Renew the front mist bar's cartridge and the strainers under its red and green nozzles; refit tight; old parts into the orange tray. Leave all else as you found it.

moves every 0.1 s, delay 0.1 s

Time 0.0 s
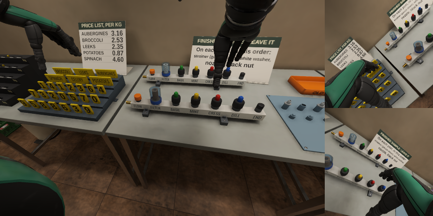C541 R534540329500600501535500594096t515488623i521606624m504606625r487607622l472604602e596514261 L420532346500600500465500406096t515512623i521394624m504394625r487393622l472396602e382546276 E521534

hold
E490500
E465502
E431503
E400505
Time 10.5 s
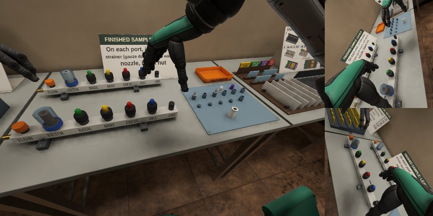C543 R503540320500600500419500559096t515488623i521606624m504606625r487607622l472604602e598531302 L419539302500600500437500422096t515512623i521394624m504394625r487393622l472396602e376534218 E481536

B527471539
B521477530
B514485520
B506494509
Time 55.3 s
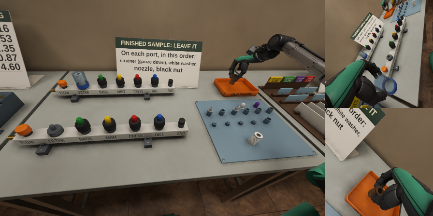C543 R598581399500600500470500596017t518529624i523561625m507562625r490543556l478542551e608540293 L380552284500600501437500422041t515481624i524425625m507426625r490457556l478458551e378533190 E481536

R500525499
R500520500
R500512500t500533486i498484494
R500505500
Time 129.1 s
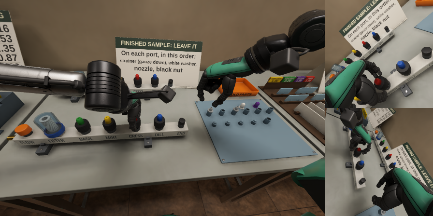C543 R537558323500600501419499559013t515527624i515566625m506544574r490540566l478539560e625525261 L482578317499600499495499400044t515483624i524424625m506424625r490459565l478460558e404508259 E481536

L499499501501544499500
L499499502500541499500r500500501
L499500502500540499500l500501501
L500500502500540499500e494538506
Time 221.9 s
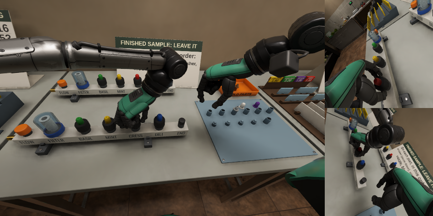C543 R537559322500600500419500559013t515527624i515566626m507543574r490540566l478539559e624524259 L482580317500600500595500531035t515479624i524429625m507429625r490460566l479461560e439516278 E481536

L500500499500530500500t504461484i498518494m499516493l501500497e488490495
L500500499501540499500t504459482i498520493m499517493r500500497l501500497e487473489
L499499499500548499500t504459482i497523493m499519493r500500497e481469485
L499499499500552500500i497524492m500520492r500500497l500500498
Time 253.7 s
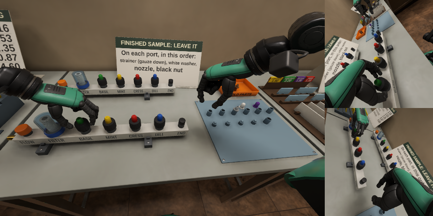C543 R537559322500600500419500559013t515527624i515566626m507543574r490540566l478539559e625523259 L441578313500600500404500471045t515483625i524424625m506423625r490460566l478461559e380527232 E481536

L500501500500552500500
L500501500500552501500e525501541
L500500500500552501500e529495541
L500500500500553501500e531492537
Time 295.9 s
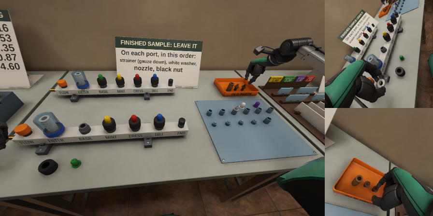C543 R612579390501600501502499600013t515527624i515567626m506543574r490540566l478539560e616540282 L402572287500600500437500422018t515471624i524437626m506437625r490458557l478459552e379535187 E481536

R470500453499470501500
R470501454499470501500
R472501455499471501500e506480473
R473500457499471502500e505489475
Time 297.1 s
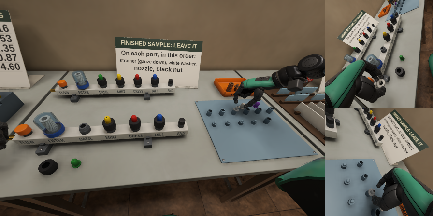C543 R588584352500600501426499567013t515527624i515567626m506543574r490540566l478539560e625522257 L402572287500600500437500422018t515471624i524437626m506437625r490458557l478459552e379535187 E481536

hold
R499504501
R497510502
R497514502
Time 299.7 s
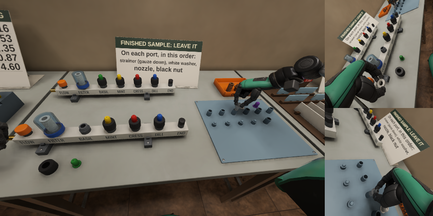C543 R587584353500600500426499567000t515535624i517556626m506544568r490540560l479539555e625522258 L402572287500600500437500422018t515471624i524437626m506437625r490458557l478459552e379535187 E481536

R494465499
R488462497499499500500m500500497r500501498l500501498
R481465495
R475471493500499500500
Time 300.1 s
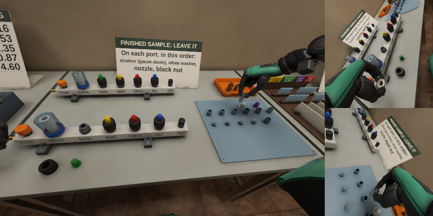C543 R584570352500600500426500567000t515535624i517556626m506544565r490541557l478541552e625521257 L402572287500600500437500422018t515471624i524437626m506437625r490458557l478459552e379535187 E481536

R468478492m500501499r500501499l500501499
R462484490500499500500
R456491488
R451496487500499500500t503514495r499502499
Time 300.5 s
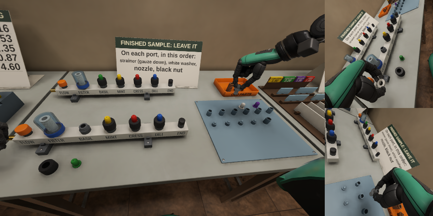C543 R571560349500600500425500566000t515535624i517556626m506544563r490542556l478542551e624521259 L402572287500600500437500422018t515471624i524437626m506437625r490458557l478459552e379535187 E481536

R448499487
R447500486500499500500
R446500486
R447500486500499501500
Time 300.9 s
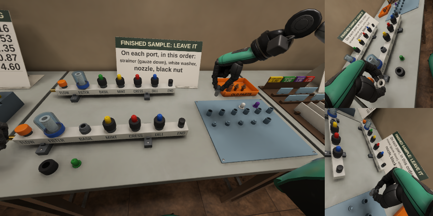C543 R549559343501600500424500565001t516535624i517556626m506545563r490543555l478542551e623525266 L402572287500600500437500422018t515471624i524437626m506437625r490458557l478459552e379535187 E481536

R447500486500498501500
R447499486
R447499486500499500500e466534546
R447500487500499500500e460526544
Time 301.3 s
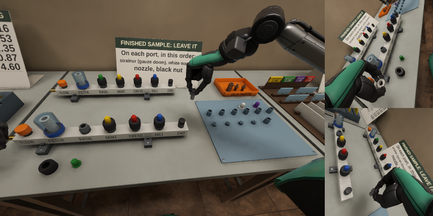C543 R526559336500600500423500564001t516535624i517556626m506545563r489543555l478542551e615541284 L402572287500600500437500422018t515471624i524437626m506437625r490458557l478459552e379535187 E481536

R446500486e458520540
R446500485500498500500
R447499486
R447500486
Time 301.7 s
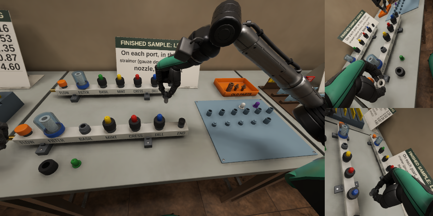C543 R503559330500600500422500562001t516535624i517556626m506545563r489543555l478542551e596550302 L402572287500600500437500422018t515471624i524437626m506437625r490458557l478459552e379535187 E481536

R447500486501499501500
R447499485
R447499486500499500500
R447500486500499500500
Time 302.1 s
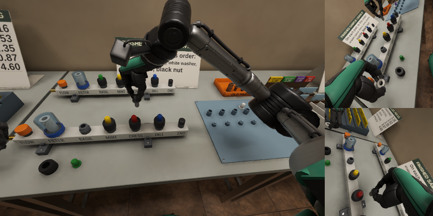C543 R480559324500600500421500561001t516535624i517556626m506545563r489543555l478542551e574552312 L402572287500600500437500422018t515471624i524437626m506437625r490458557l478459552e379535187 E481536

R448500486500498501500
R448500486e453491504
R451501487
R456503489501499501500
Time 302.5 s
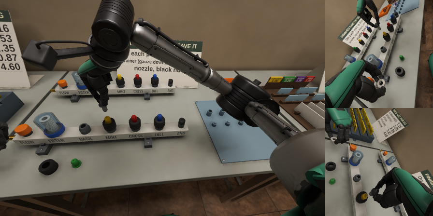C543 R457559318500600500420501559001t516535624i517556626m506545563r489543555l478542551e552550316 L402572287500600500437500422018t515471624i524437626m506437625r490458557l478459552e379535187 E481536

R466509491
R476517494
R487522497
R495522498
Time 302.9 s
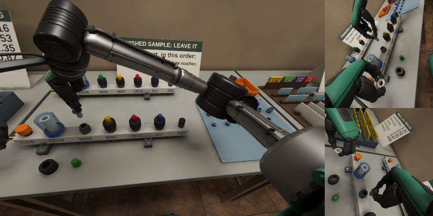C543 R442563314500600500419500559001t516535624i517556626m506545563r489543555l478542551e539549314 L402572287500600500437500422018t515471624i524437626m506437625r490458557l478459552e379535187 E481536

R499516500
hold
R501501500
Rt503514496
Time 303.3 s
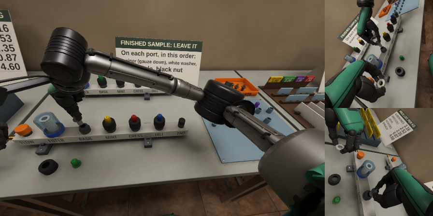C543 R440570314500600500419500559001t516535624i517556626m506545563r489543555l478542551e539553314 L402572287500600500437500422018t515471624i524437626m506437625r490458557l478459552e379535187 E481536

hold
R500502501
R500506502
R500509502
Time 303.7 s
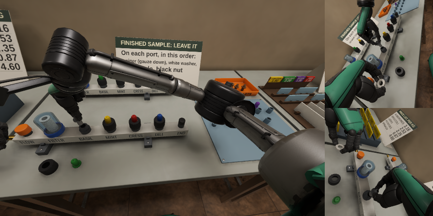C543 R440570314500600500419499559001t516535624i517556626m506545563r489543555l478542551e539553314 L402572287500600500437500422018t515471624i524437626m506437625r490458557l478459552e379535187 E481536

R500509501
R500510500
R500510499
R501510499
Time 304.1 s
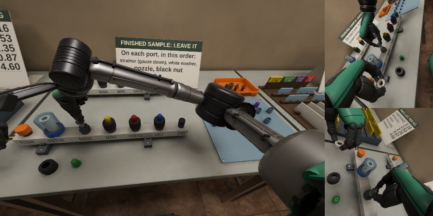C543 R440574314500600500419500559001t516535624i517556626m506545563r489543555l478542551e540555313 L402572287500600500437500422018t515471624i524437626m506437625r490458557l478459552e379535187 E481536

R501510499
R501507499
R500503499
hold
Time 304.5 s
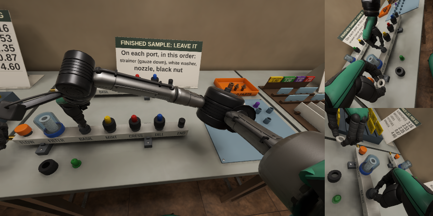C543 R440578314500600501419499559001t517535624i517556626m506545563r489543555l478542551e541557313 L402572287500600500437500422018t515471624i524437626m506437625r490458557l478459552e379535187 E481536

hold
hold
Rt501507498i500492497
Rt499500500i500499500
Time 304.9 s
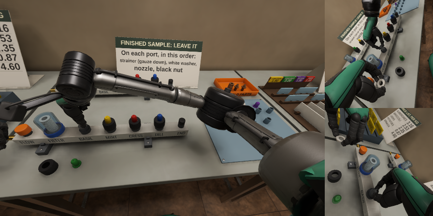C543 R440579314500600501419499559001t516535624i517556626m506545563r489543555l478542551e541557313 L402572287500600500437500422018t515471624i524437626m506437625r490458557l478459552e379535187 E481536

Rt500499500i500501500
Rt500499500i501502500
Rt500498500i500502500
Rt500497500i500503500
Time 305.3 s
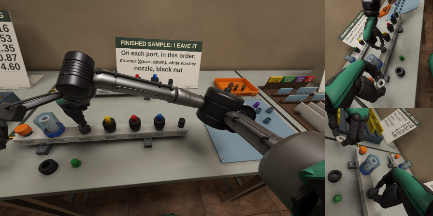C543 R440579314500600500419499559004t516533625i517559626m506545563r489543555l478542551e541557313 L402572287500600500437500422018t515471624i524437626m506437625r490458557l478459552e379535187 E481536

Rt500493500i499508500m500500503r500498504l500499503
Rt500495500m500499504
Rt499497500i498505500m500499508r500498507l501498506
Rt499500500r500500504l501499503
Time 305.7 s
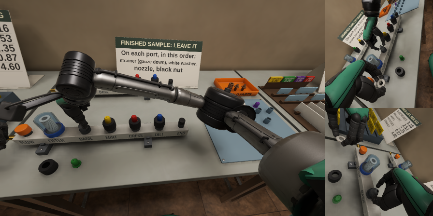C543 R440579314500600500419499559013t516527625i516566626m507544566r490541559l478541553e541557313 L402572287500600500437500422018t515471624i524437626m506437625r490458557l478459552e379535187 E481536

Rr500500503l500500503
Ri500500499m500500502r500500502l500500502
R501495500m500500502r500500502
R501487500m500500502r500500502
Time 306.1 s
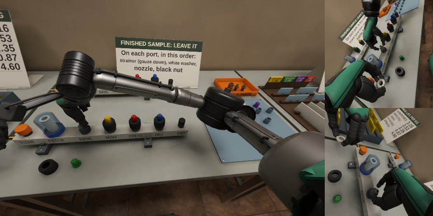C543 R440579314500600500419500559013t515527625i515566626m507543572r490541563l478540558e541557313 L402572287500600500437500422018t515471624i524437626m506437625r490458557l478459552e379535187 E481536

R502478500m500500502r500500502l501500501 L504499502
R504472500e498484504 L510497505
R511472500r500499501l501500501 L519494510
R521476501499500499500 L529492515
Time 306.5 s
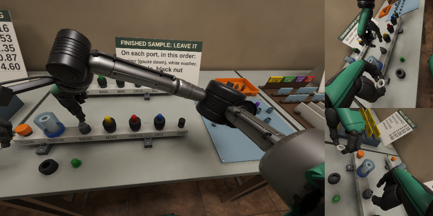C543 R442569314500600501419499559013t515527625i515567625m507543574r490541565l479540559e540553314 L405572289500600500437500422018t515471624i524437626m506437625r490458557l478459552e379535188 E481536

R532484501l500499501 L536492519
R542490500500500500500 L539492522e496482529
R550495500e525500498 L538493524e498478533
R553496499e548505498 L538495525
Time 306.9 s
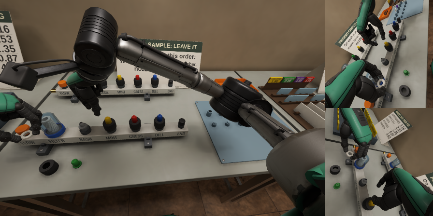C543 R456563315500600500419500559013t515527625i515567625m507543574r490540566l478539560e550552316 L420569298500600500437500422018t515471624i524437626m506437625r490458557l478459552e377530199 E481536

R555499500 L535497526
R554495501 L534496528
R553498499 L529500524
R551497499 L522502518
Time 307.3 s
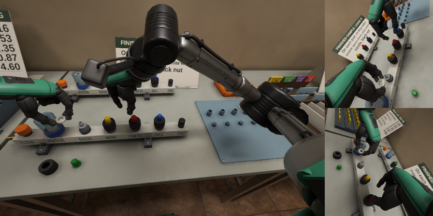C543 R479561314499600501419499559013t515527625i515567625m507543574r490540566l478539560e571553313 L435567309499600500437499422018t515471624i524437626m506437625r490458557l478459552e378520215 E481536

R542497499 L514505511
R530498500 L507509506
R517499500 L502508502
R507500500 L500504500
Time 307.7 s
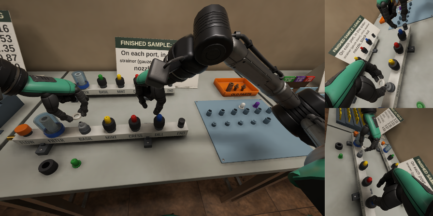C543 R496560314500600501419499559013t515527625i515567625m507543574r490540566l478539560e590552306 L440570314500600500437500422018t515471624i524437626m506437625r490458557l478459552e380518224 E481536

hold
hold
hold
R500499500 L500506500
L499512500
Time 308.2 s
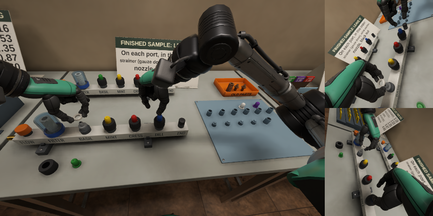C543 R497560314500600500419500559013t515527625i515567625m507543574r490540566l478539560e592552304 L440571314500600500437500422018t515471624i524437626m506437625r490458557l478459552e380518224 E481536

L499513499
L500510499
L500509499
L500509500
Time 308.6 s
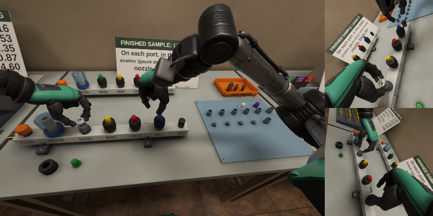C543 R497560314500600500419500559013t515527625i515567625m507543574r490540566l478539560e592552304 L440576313500600500437500422018t515471624i524437626m506437625r490458557l478459552e379520224 E481536

L500508500
L500507500
hold
hold
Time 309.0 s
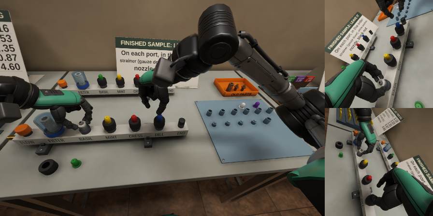C543 R497560314500600500419500559013t515527625i515567625m507543574r490540566l478539560e592552304 L440579313500600500437500422018t515471624i524437626m506437625r490458557l478459552e379521224 E481536

hold
Lt501498500i500502500m500501500
L500500500t500501500i500501500m500501500
Li500499500m500499500
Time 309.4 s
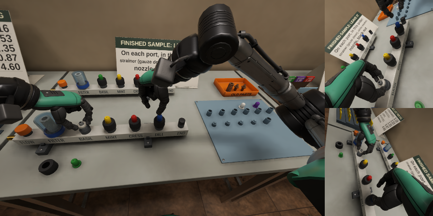C543 R497560314500600500419500559013t515527625i515567625m507543574r490540566l478539560e592552304 L440579313500600500437500422019t516471624i524437626m506437625r490458557l478459552e379521224 E481536

Lt500501500i500498500m500498500
Lt500502500i500497500m500497500
Lt500503500i500497500m500497500
Lt500505500i500493500m500494500r500501502l500501502
Lr500503504l500500503
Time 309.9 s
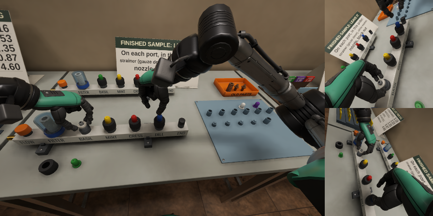C543 R497560314500600500419500559013t515527625i515567625m507543574r490540566l478539560e592552304 L440580313500600500437500422024t515474624i524434626m506435625r490458557l478459552e379521224 E481536

Li500496500m500496500r500502507l500501504
Ll500500503
L500495500
L500488500r500500502l500500502e502493500
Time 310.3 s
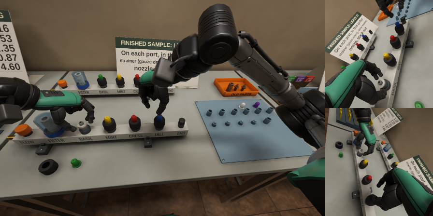C543 R497560314500600500419500559013t515527625i515567625m507543574r490540566l478539560e592552304 L440580313500600500437500422033t515477624i524428626m506429625r490460564l478460556e379521224 E481536

L500482499
L500481497
L499486492
L499492484l501501501
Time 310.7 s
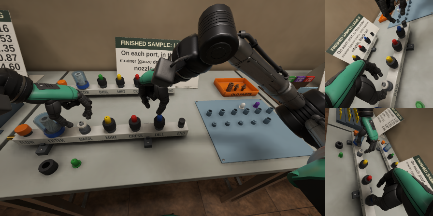C543 R497560314500600500419500559013t515527625i515567625m507543574r490540566l478539560e592552304 L440573313500600500437500422034t515478624i524428626m506429625r490460565l478460558e379519223 E481536

L498500475
L497506467500500499500
L496513466l500501501
L497519469
